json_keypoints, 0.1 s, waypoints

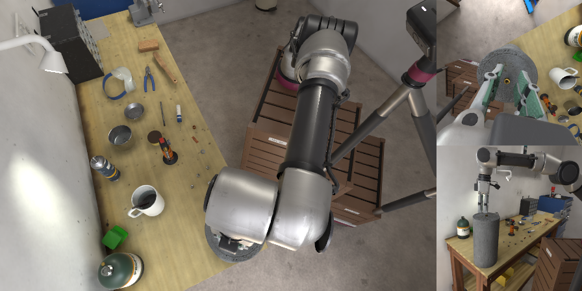R 301 665 1069, -2 3 -100, 100 3 -2, 33. Camera 300 731 1611, 18 -43 -89, -93 -36 -2
{"arm": {"points": [303.3, 660.9, 1188.5, 273.9, 664.2, 1069.2, 327.2, 665.8, 1068.0]}}

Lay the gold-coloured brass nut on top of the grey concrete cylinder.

{"arm": {"points": [301.9, 612.9, 1217.2, 236.4, 647.0, 1103.1, 364.1, 649.7, 1102.1]}}
